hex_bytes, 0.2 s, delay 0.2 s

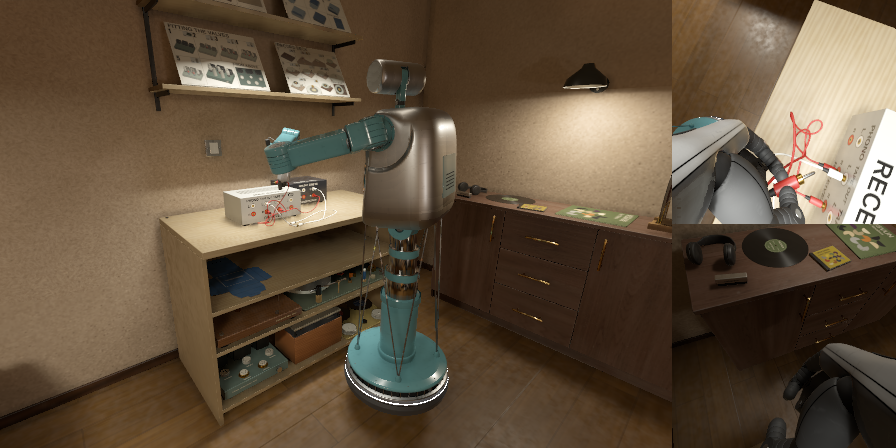R 520 249 1959, -40 79 46, 86 50 -10, 13, tips 17 27 107, 18 67 108, 6 44 75. L -246 258 1460, -31 62 72, -10 -77 63, 1, tips 18 -35 106, 19 -56 108, 7 -45 62. Base. Camera 1276, 0 29 96, 100 -1 0

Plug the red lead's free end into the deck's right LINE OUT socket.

800800800800800800DD18008008008008008008008008006A88FE8967F775694FFEF800800800800800800800800800800800800
